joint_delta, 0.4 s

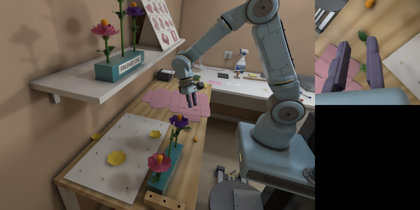R joints 3 26 7 113 -7 74 7, 439 67 164, -37 24 -90, 54 84 0, 23. Torso joints 481. Base. Camera 390 753 535, 25 -83 -50, -95 -32 6

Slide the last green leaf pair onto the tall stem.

R504586505467421456403500
